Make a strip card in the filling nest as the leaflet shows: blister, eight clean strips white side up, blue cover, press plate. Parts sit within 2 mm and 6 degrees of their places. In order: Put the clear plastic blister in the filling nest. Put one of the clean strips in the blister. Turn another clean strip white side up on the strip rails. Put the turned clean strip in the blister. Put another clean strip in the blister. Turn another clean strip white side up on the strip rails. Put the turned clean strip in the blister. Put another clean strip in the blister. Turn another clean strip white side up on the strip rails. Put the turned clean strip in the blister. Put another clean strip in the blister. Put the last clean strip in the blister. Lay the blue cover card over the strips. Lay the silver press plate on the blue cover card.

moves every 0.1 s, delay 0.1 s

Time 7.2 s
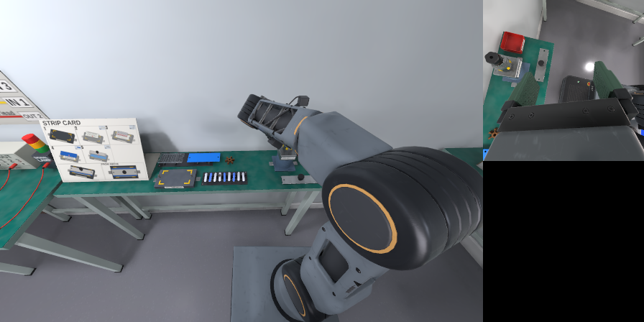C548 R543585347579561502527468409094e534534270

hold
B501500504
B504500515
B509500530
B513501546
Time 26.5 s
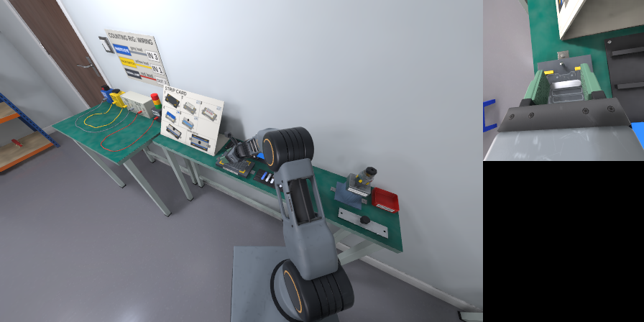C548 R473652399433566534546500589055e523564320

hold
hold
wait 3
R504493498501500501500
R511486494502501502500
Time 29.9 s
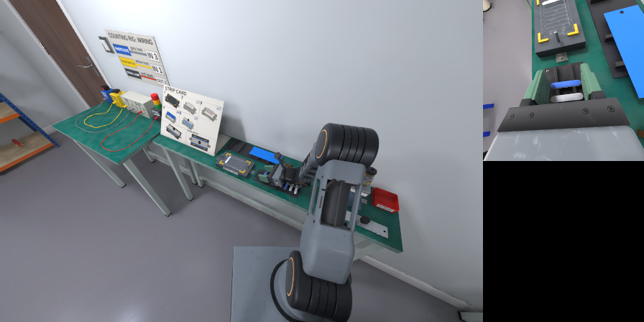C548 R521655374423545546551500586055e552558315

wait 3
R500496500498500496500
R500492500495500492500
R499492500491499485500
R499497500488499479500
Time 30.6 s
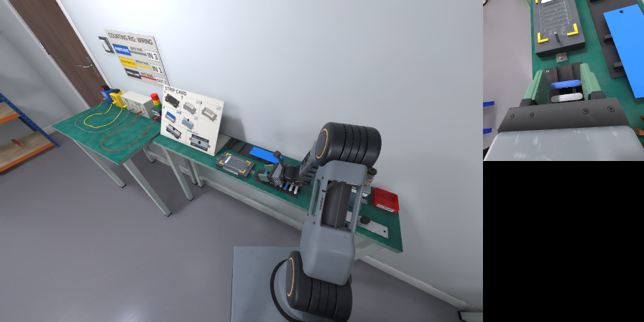C548 R521654374425550544551500586054e550555312

R500500500486499474500
R501502500485499472500
R501502501485499473500
R501502501486499474500
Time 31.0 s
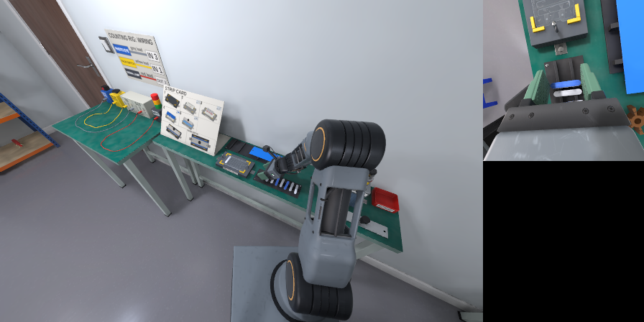C548 R521654374447579530549500587054e543548306

R501503501486499474500
R501503500485499473500
R502504499484499473500
R503504498485500472500
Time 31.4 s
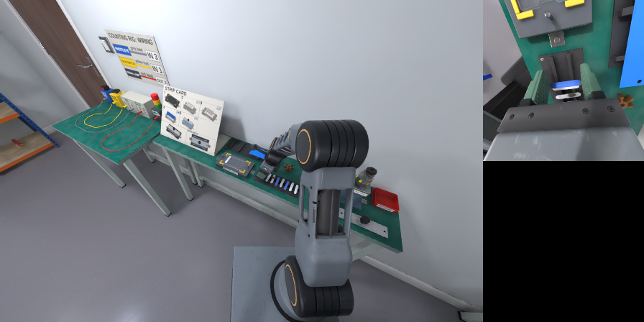C548 R521655374481598511547499588054e535549307

R503505498486500474500
R503505498488500477500
R502508499491500484500
R500510500495500492500
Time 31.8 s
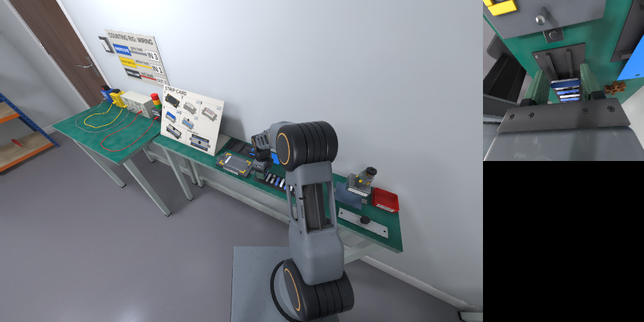C548 R522656373517598492547499588054e527555313

R499509500498499497500
R498506501
hold
R499501500500500500507
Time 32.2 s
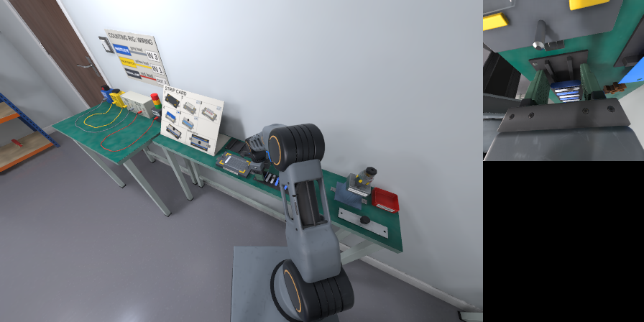C548 R522660374525596488546499589055e525559316

hold
hold
hold
hold
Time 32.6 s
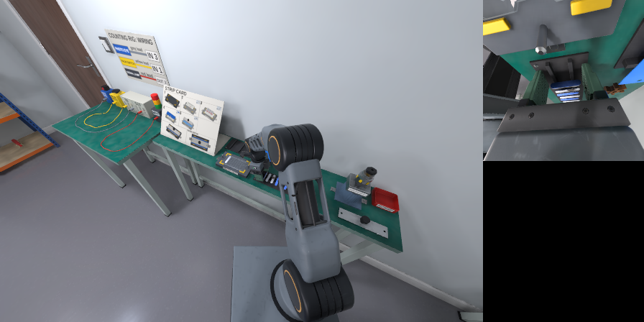C548 R521660374525596488546499589062e525559316

R500498500501500503500
R500497500504500508500
R501494500507501514500
R501492499510500519500
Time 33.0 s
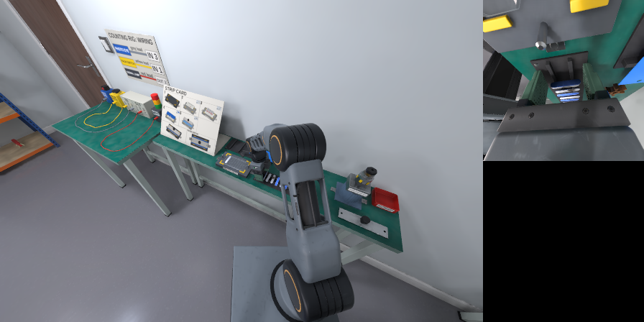C548 R521659374520597490546500589061e526557315

R501491499512500523500
R502491499514500526483
R504493499514500527500
R505494498514500526500
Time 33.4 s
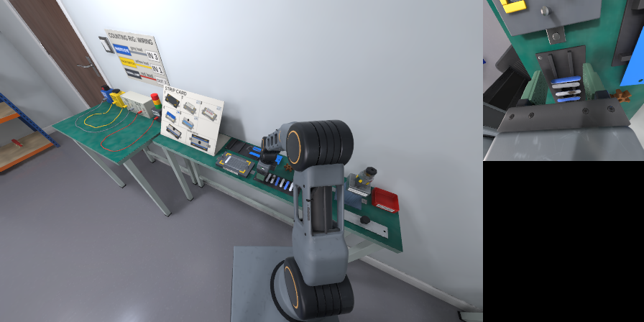C548 R522656373488599506546500589061e534550308

R504496497514500526500
R504498497513500526500
R503499499512500523500
R501499501510500518500
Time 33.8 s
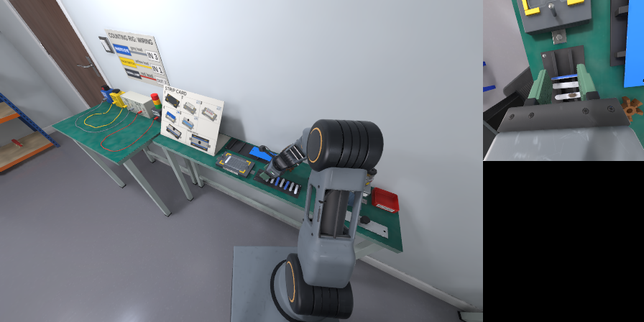C548 R523654372453585524546500589044e542548305

R497499502507500513500
R495499503505500509500
R493500504504500506500
R492500504503500505520
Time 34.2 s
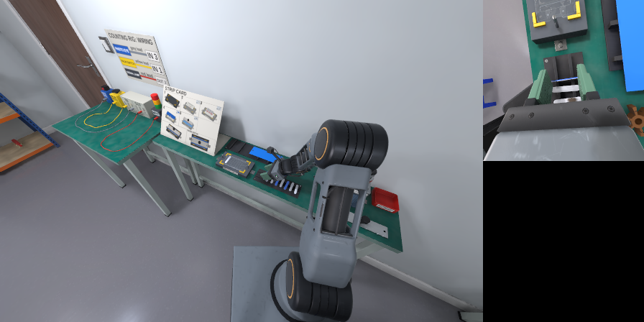C548 R523654373437571533546500589044e546550308

R494500503
hold
hold
hold
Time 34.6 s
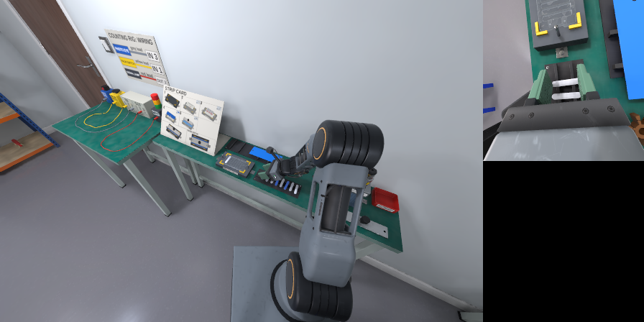C548 R521654374434567535546499589044e546551309

hold
hold
hold
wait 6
R499504501
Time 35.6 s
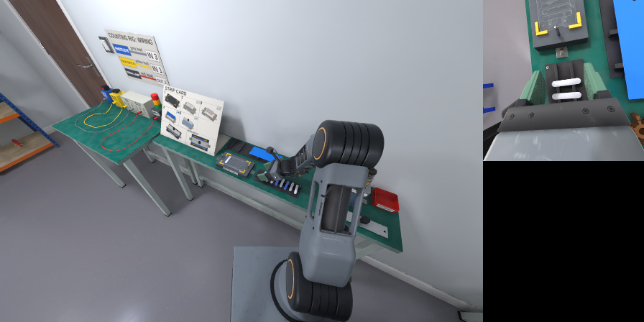C548 R521654374434567535546500589064e546551309

R498507501500499501488
R499506501
R500503501
hold
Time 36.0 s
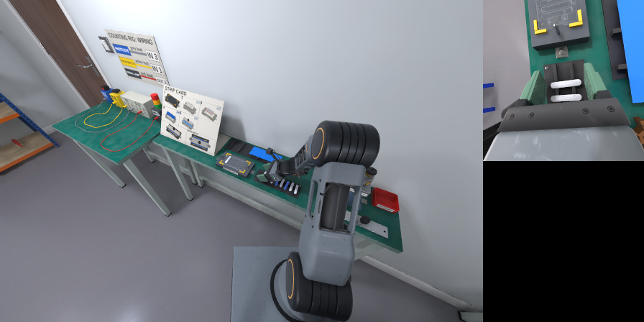C548 R520656375433566534546500589061e546553311

hold
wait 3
R497492502
R493484504
R483476509
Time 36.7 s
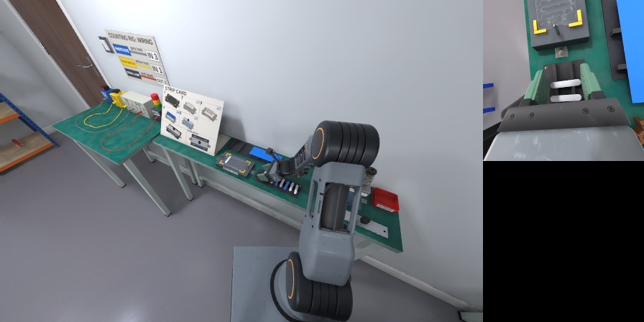C548 R520655375433566534546500589054e546553310

R473474514
R462480520
R455490524
R452497525
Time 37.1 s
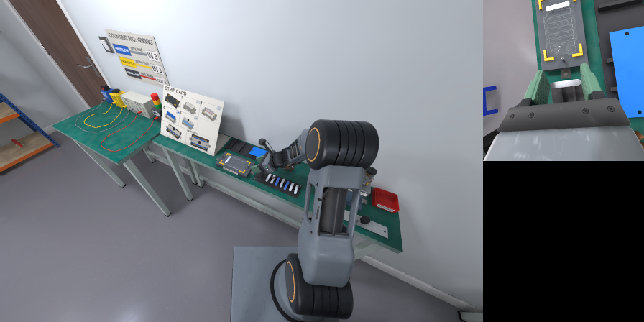C548 R509646380433566534546500589054e540549307

R452500525
R454501524
R457504523
R463509520500501500500
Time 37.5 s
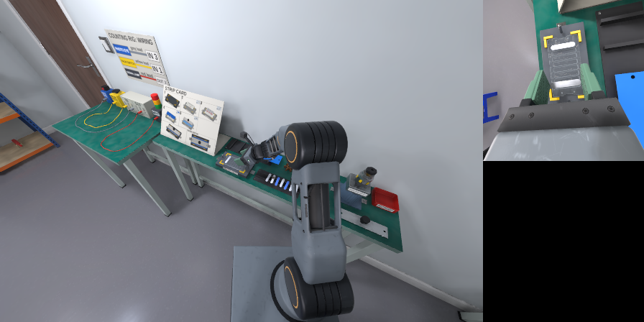C548 R489645390433566534545500589054e531554313

R471514516
R482517510
R490515505
R496509502
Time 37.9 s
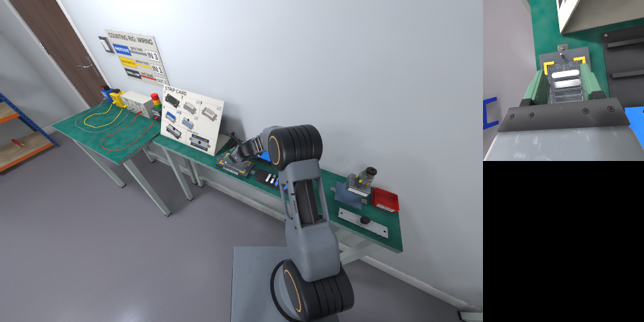C548 R477650397434567534546501589054e525561318

R499503501
hold
hold
hold
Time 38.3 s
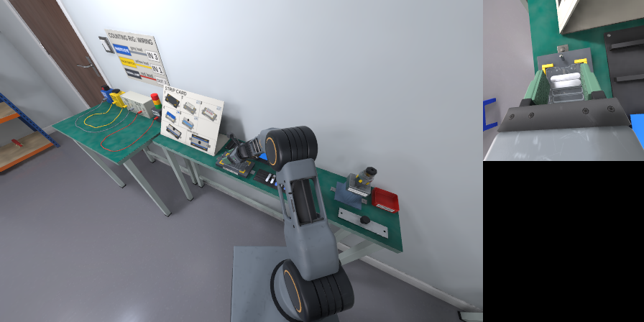C548 R476652397434566534546500589054e524562319

hold
hold
hold
hold
R500500500500500500510
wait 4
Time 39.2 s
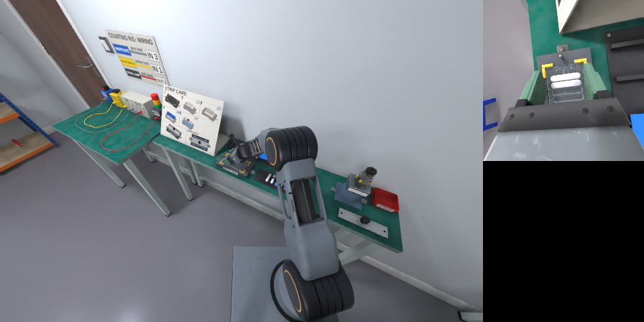C548 R476652397434566534546500589064e524563319

hold
R505493498
R511486494
R524483488500501500500
R535487481
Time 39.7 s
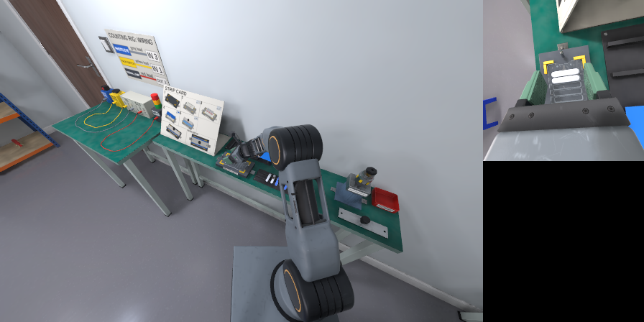C548 R479649396434566534546500589064e525560318

R544492477500501500500
R547497474500501500500
R548500474500501500500
R549501474500501500500
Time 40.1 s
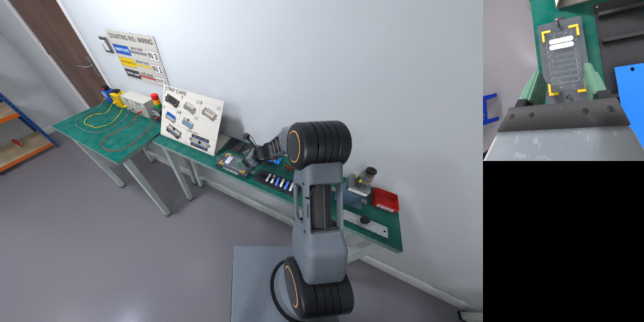C548 R497646386434566536548500588064e533552311

R547503475
R544505476499501499500
R538509479
R532513482
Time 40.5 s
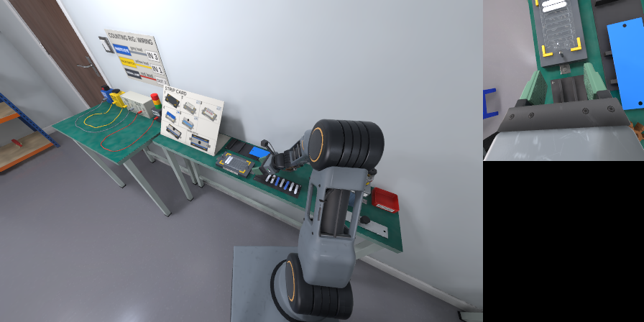C548 R516647376435567537550500587064e542548306

R525515486500500500500
R517513491
R509509495
hold
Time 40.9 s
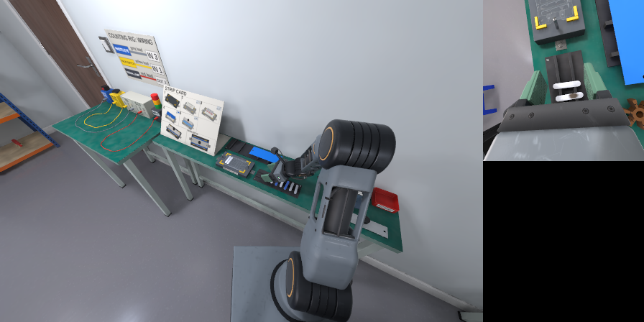C548 R525652371435567537550500587064e548549306

hold
hold
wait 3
R500502500
R500505500
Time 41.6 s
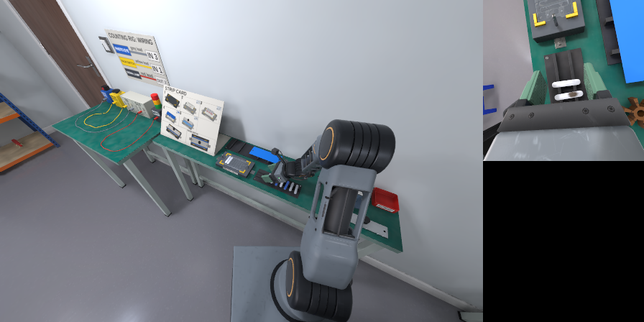C548 R526653371435567537550500587064e548550307

R500507500
R499507500499500500488
R499505500
R500503500
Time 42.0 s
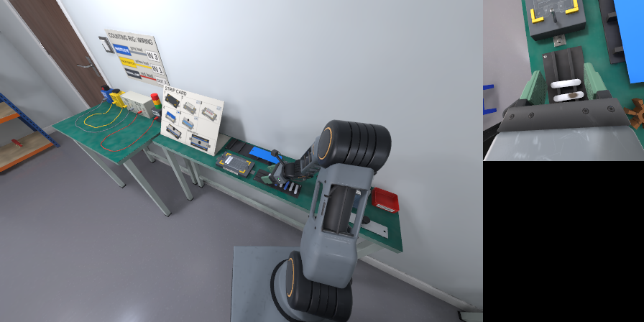C548 R525656371435567537550500587064e549551308

hold
R500500500
hold
hold
hold
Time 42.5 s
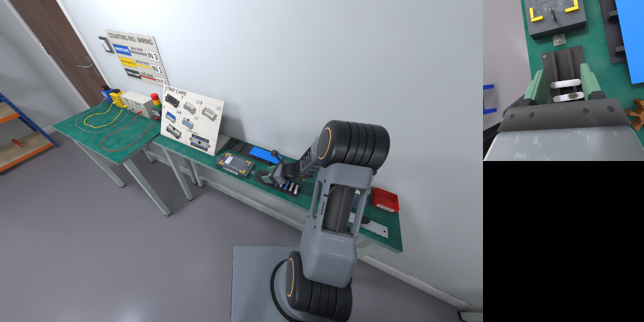C548 R525656371435567537550500587054e549551309

R497492502
R492483504
R481475510501499500500
R470474516
